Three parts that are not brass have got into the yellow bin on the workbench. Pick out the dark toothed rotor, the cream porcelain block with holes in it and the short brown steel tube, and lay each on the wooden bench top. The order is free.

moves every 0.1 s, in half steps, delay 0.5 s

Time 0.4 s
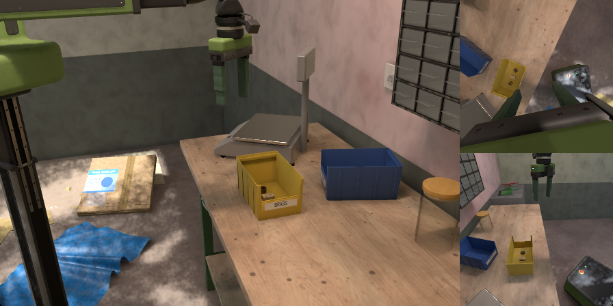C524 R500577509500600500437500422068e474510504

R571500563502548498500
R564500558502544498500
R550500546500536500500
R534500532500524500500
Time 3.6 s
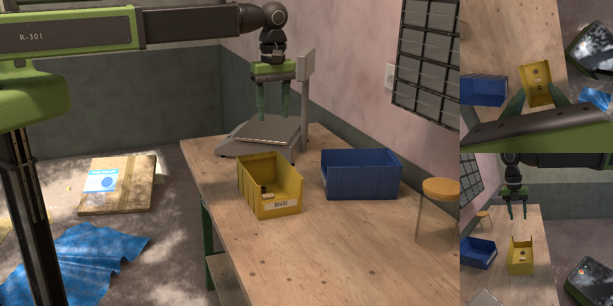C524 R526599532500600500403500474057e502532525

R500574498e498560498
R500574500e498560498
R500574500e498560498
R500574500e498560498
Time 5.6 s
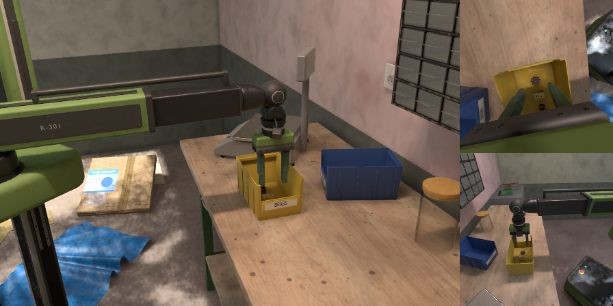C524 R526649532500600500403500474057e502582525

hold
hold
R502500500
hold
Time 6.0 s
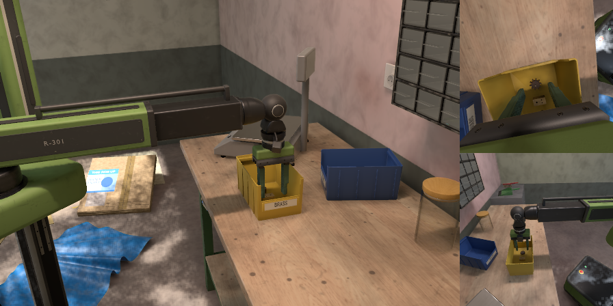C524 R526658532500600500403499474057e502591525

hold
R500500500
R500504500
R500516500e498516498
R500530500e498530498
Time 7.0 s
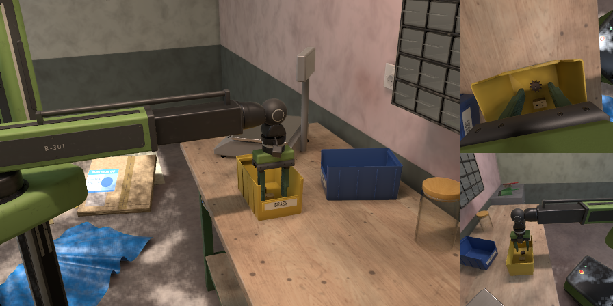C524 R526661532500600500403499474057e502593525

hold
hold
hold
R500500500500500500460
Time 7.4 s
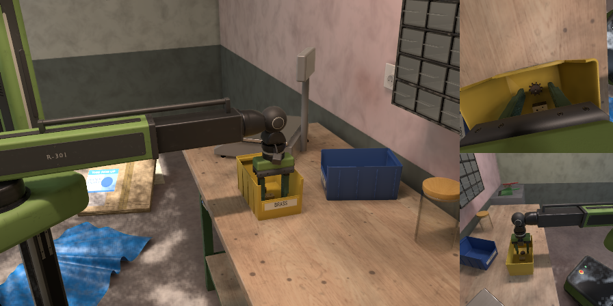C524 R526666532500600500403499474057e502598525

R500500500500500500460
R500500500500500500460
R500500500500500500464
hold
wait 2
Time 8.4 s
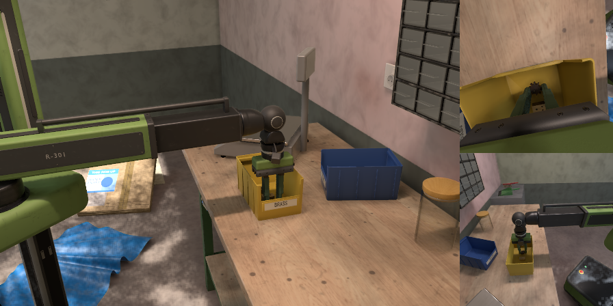C524 R525665532500600500403500474028e502598525

hold
R504504501500500502500
hold
hold
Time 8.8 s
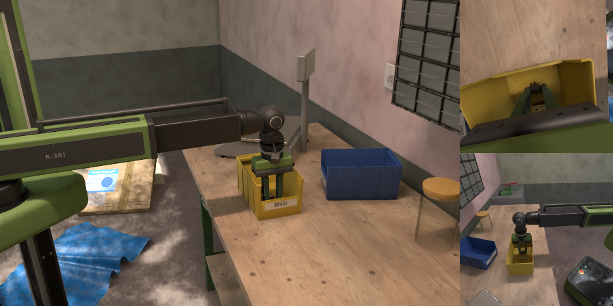C524 R525665532501600500403501474028e501598525

hold
R504504501500500502522
hold
hold
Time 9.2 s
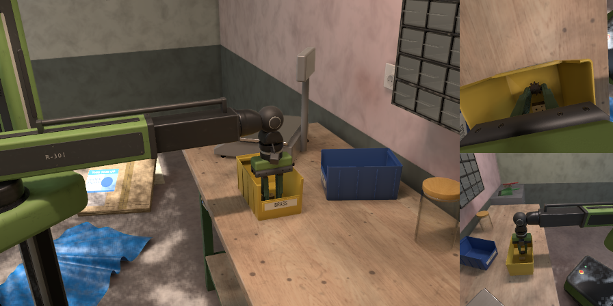C524 R525665532502600500404502474028e500599525

hold
hold
hold
hold
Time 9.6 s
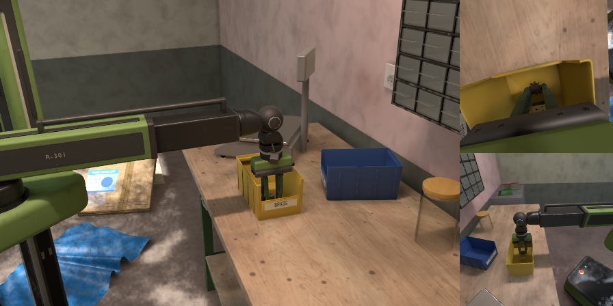C524 R525665532503600500404503474035e500599525

hold
R500506500
R500508500
R500508500
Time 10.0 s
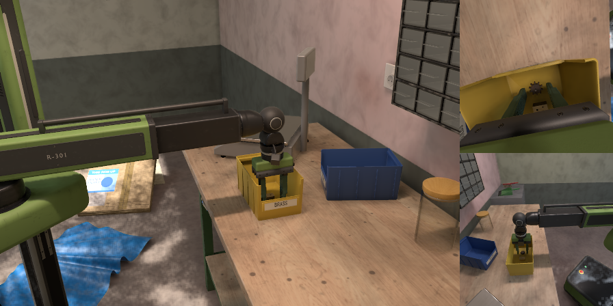C524 R526666532502600500404502474050e501599525

hold
hold
R500502498500500500460
R500502498500500500460
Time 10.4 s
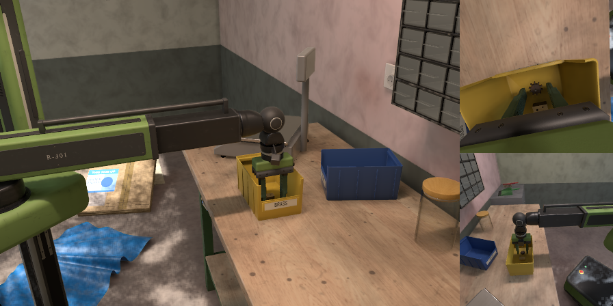C524 R526666532502600500404502474050e501599525

R500500500500500500460
R500500500500500500490
R500500500500500500490
R500500500500500500490
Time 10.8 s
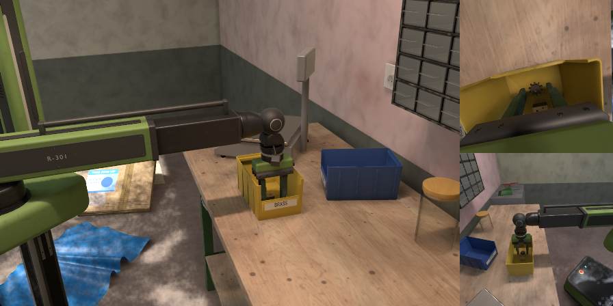C524 R526667532502600500404502474049e501599525

hold
hold
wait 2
R500496500
R500486500e500486502
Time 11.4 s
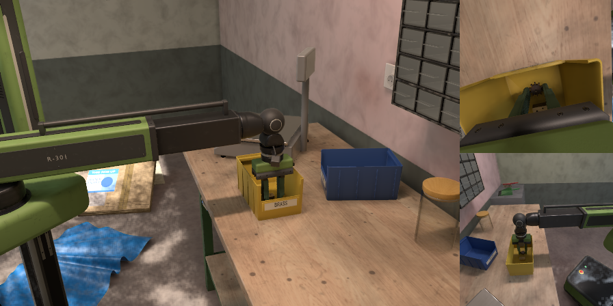C524 R526667532502600500404502474032e501600524

R500468500e500470502
R500450500e500454502
R500434500e500444502
R500426500e500442500
R500428500e500440500
R500430498e502440500
R500438498e502440502
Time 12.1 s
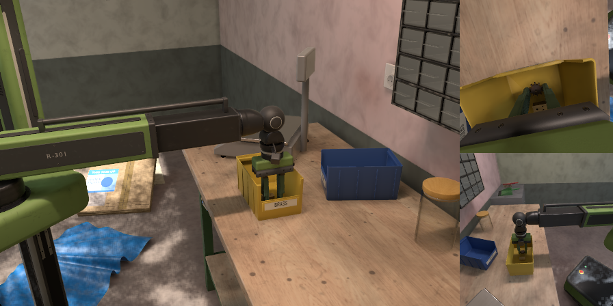C524 R526664532502600500404502474032e501598525

R500456500e502456502
hold
R500492500
hold
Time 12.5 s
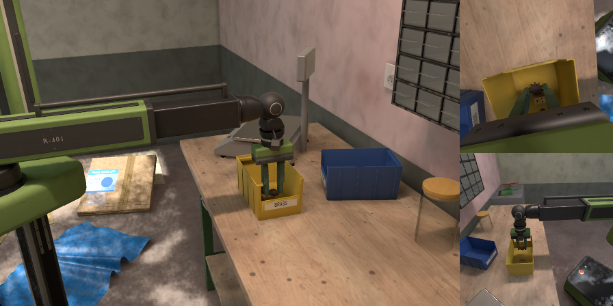C524 R526654532502600500404502474032e501588525

hold
R509498473
R517498445
R527498412
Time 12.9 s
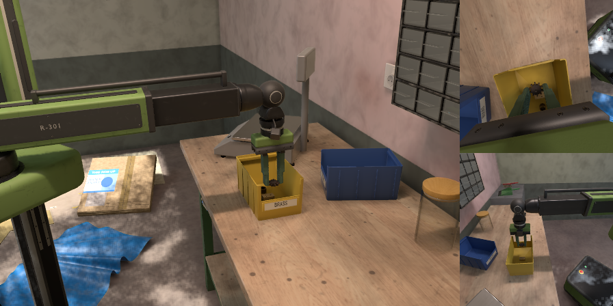C524 R526647532502600500404502474032e501580525

R531500393
R532500389498500500500
R531500395
R524500418
R517500443
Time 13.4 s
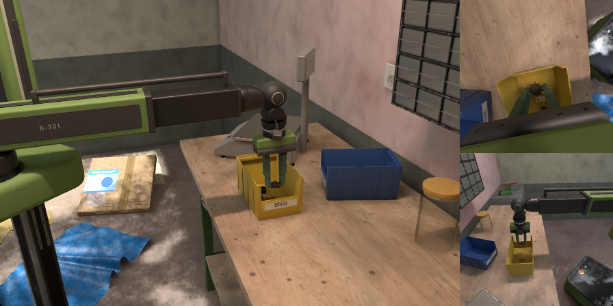C524 R527647527502600501403502474032e502580521

R508500469
hold
hold
hold
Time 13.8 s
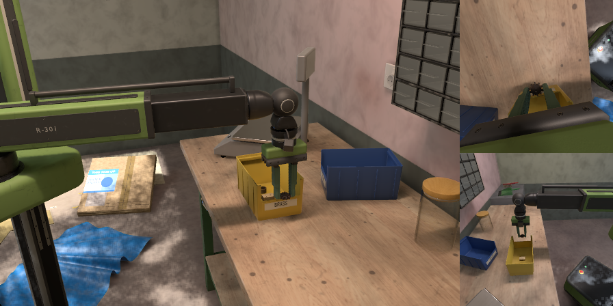C524 R533647508501600500404502474032e507580504

hold
R500504500
R500516500e500518498
R500534500e500534498
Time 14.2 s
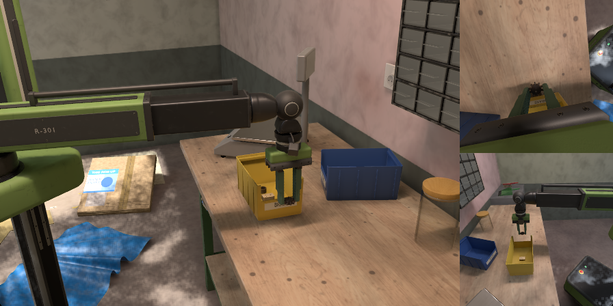C524 R534647504502600500404501474032e508580501

R500554500e500548498
R500568500e502556500
R500572500e502558500
R500570500e502560500
R500570500e500560500
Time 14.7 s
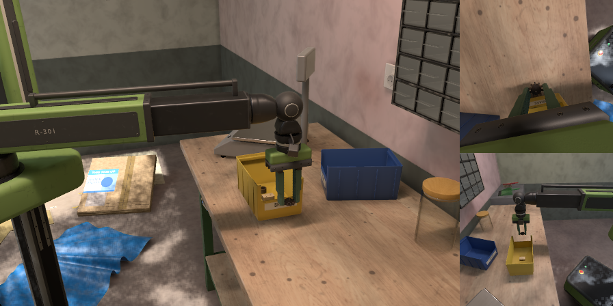C524 R534648504502600500404502474032e508581501

R500564500e500560500
R500548500e500548500
hold
hold
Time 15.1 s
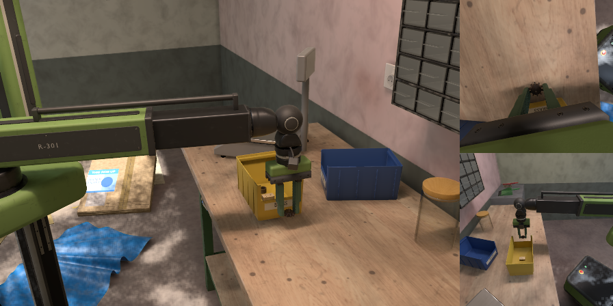C524 R534658504502600500404501474032e508589501

hold
hold
R500500500500500500526
hold
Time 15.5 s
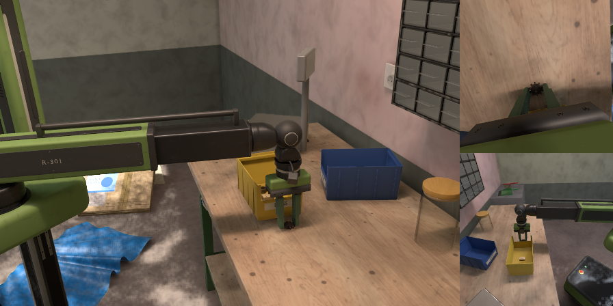C524 R534667504502600500404501474032e508599501

hold
hold
hold
hold
hold
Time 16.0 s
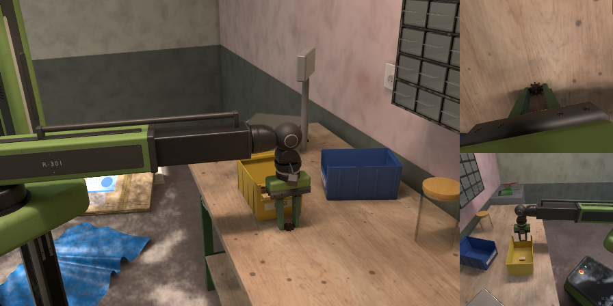C524 R534667504502600500404501474033e508600501

hold
R502496500
R502486500e500486498
R500468500e500468498
R500448500e500454498
R500432500e498444498
R500426500e500442498
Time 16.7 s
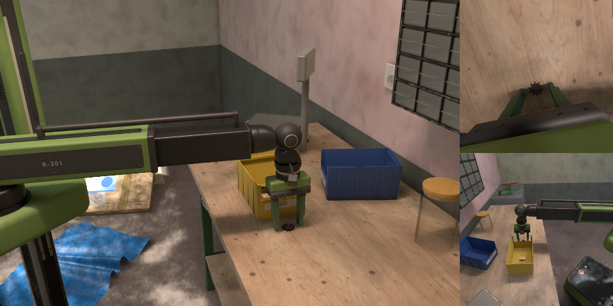C524 R534667504502600500404501474058e508600501

R500428500e500440498
R500428500e500440498
R500436500e500440498
R500450500e500450498
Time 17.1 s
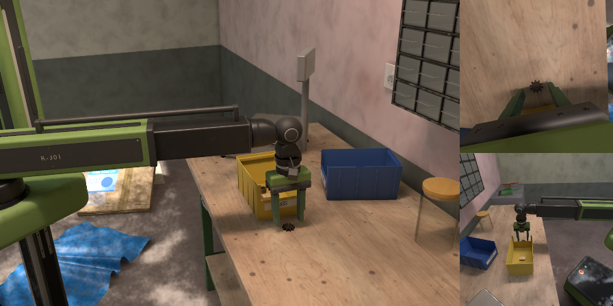C524 R534662504502600500404502474058e508596501

hold
hold
hold
hold
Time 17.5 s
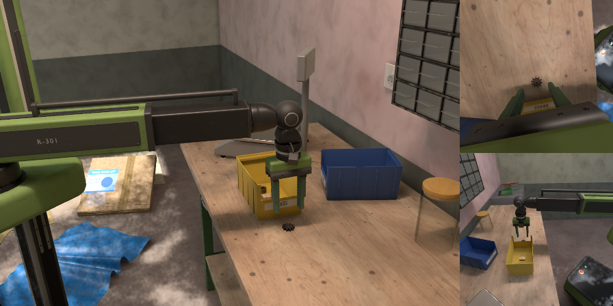C524 R534652504502600500404502474058e508586501

R491500527500500500503
R483500557
R474500592
R468500613
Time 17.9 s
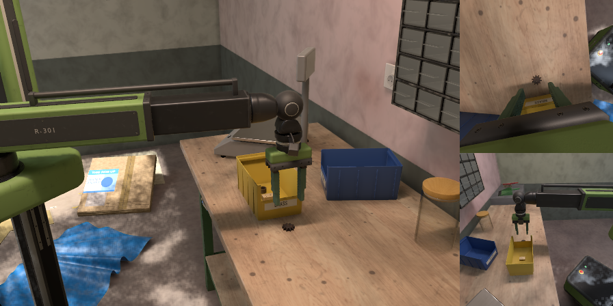C524 R534647504502600500404502474058e508580501

R466500625
R464500630
R466500623
R468500609
R475500584
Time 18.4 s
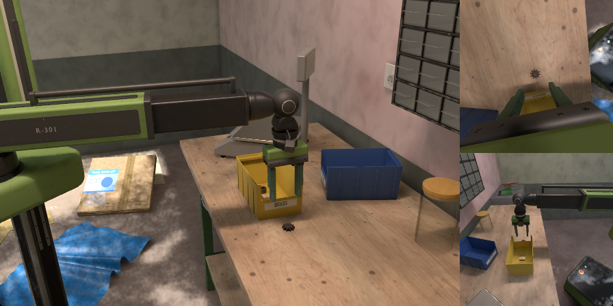C524 R532647511502600500404502474061e506580507

R483500557
R490500532
R496500515
hold
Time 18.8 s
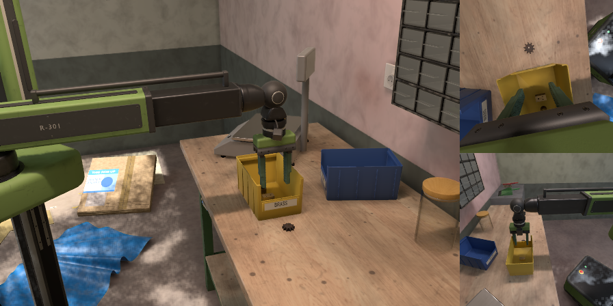C524 R526647532502600499404502474061e501580525

hold
hold
hold
R500510500e500510498
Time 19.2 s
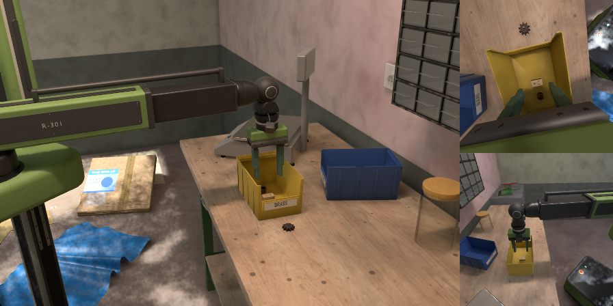C524 R523647543502600499404501474061e498580535

R500528500e500528498
R500546500e500544498
R500560500e500554498
R500562500e500558500
R500552500e500552500
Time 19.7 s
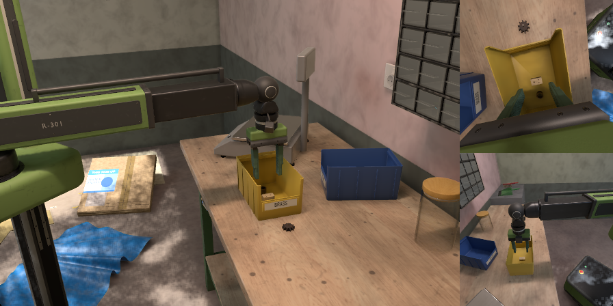C524 R523647544502600500404502474061e498580535

R500536500e500536500
hold
hold
hold
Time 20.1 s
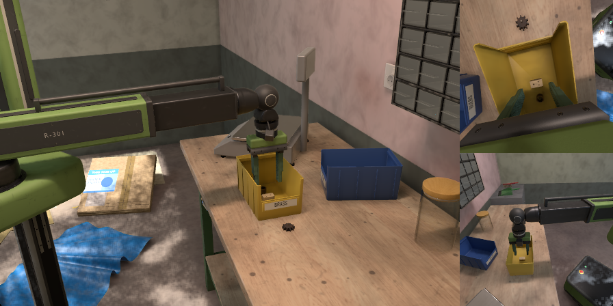C524 R523654544502600500404502474061e498586535

hold
R500502500
R500512500e500514498
R502528500e500528498
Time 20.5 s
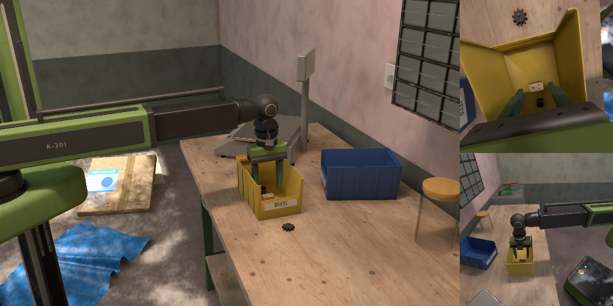C524 R523660544502600500404502474061e498593535

R502540500e500540498
R500538500e500538498
R500524498
hold
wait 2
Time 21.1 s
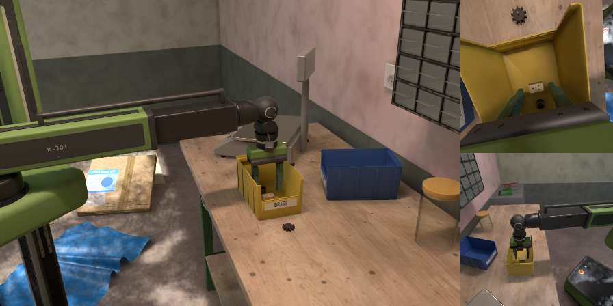C524 R523663544502600500404502474061e498595535

R500500500500500500460
R500500500500500500460
R500500500500500500460
R500500500500500500460
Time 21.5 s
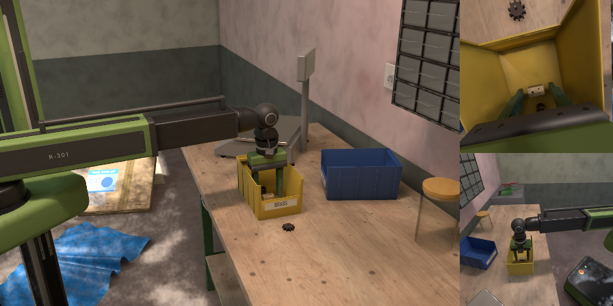C524 R523667544502600500404502474061e498600535

R500500500500500500490
R500500500500500500490
R500500500500500500490
hold
hold
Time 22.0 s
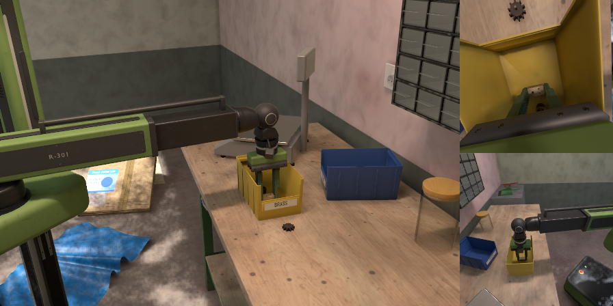C524 R523667544502600500404502474036e498599535

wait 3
R500490500e500490500
R500474500e500474500
R500454500e500458500
R500436500e500446500
R500428500e500442500
R500426500e500440500
R500428500e500440500
R500436500e500440500
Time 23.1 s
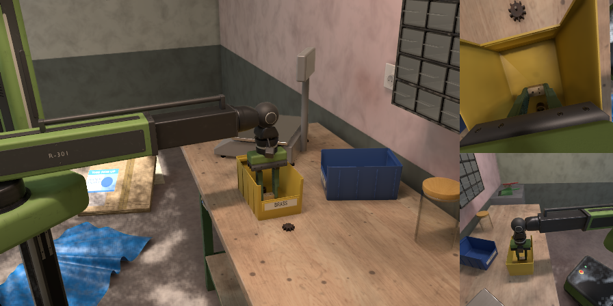C524 R523665544502600500404502474036e498598535

R500452500e500452500
hold
hold
hold
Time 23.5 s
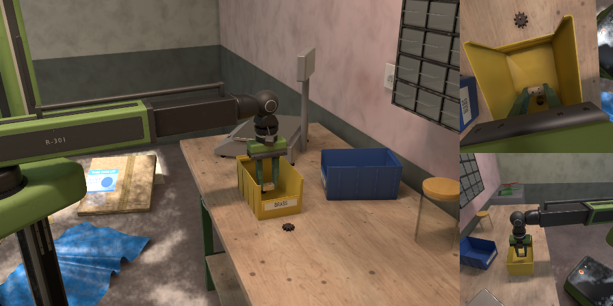C524 R523656544502600500404502474036e498589535

hold
R508500471
R518500439
R528498404
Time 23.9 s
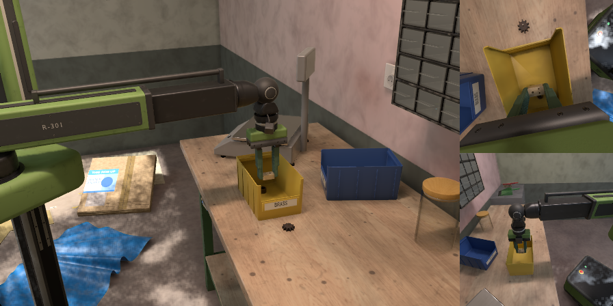C524 R523647544502600500404502474036e498580535

R533498381
R537500368
R539500362
R539500362
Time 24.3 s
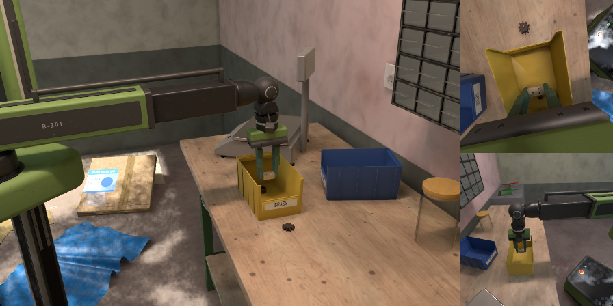C524 R523647542502600500404502474036e498580535

R539500362
R536500372
R531500385
R525500412
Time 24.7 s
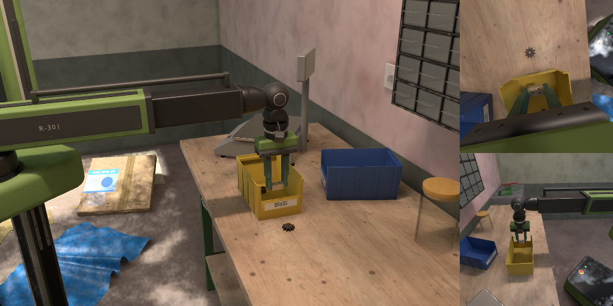C524 R528647523502600500404502474036e503580519

R516500439
R510498466
hold
hold
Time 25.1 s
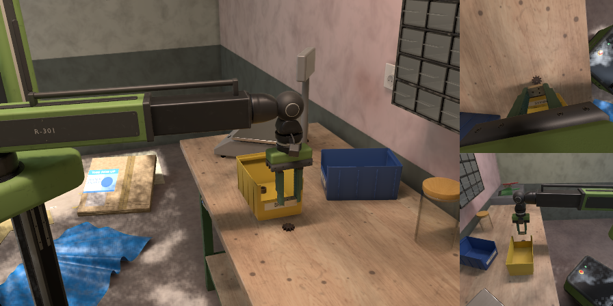C524 R534647501501600500404502474036e508580500

hold
hold
hold
R500502500
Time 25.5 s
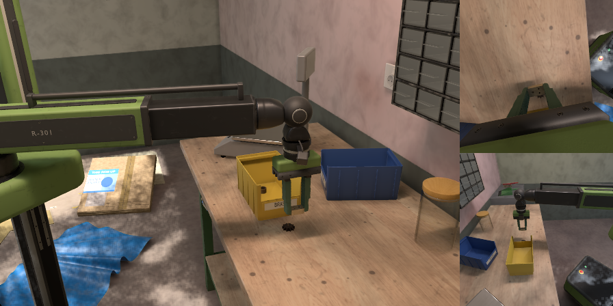C524 R537647491502600500404502474036e511580490

R500510500e500510500
R500526500e500526500
R500544500e500542500
R500560500e500554500
R500572500e500558500
R500572500e500560500
R500572500e500560500
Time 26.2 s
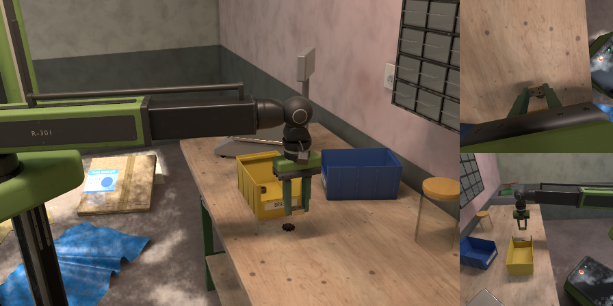C524 R537648491502600500404502474036e511581490

R500568500e500560500
R500554500e500556500
R500536500e500536500
hold
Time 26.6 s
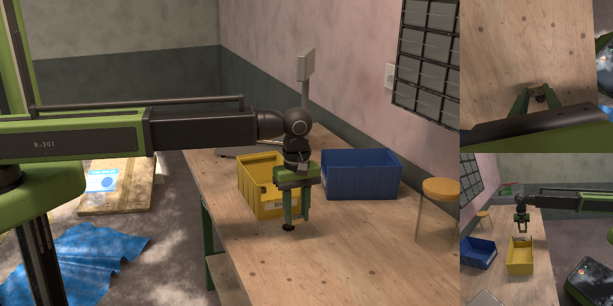C524 R537655491502600500404501474036e511588490

hold
hold
R500500500500500500524
hold
